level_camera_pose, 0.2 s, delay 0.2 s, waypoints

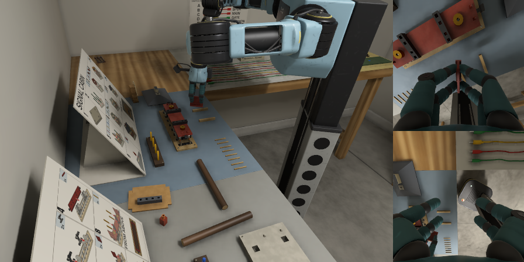R 69 399 1139, 0 100 0, 94 0 34, 57, tips 19 -37 119, 19 36 119, -19 36 119, -19 -36 119. L 23 487 904, -1 100 1, 12 0 99, 0, tips 19 7 130, 19 -8 131, -19 -7 131, -19 8 131. Base. Camera 588, 3 58 82, 100 -4 0
R517600535500600500594500534057t500500500i500500500m500500500r500500500 L506622476499600501512500599000t500500500i500500500m500500500r500500500 B500500500

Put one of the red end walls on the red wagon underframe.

R517600535500600500594500533057i500501500 L498618445501600499474501597000t500491495i500516492m500515492r500486493
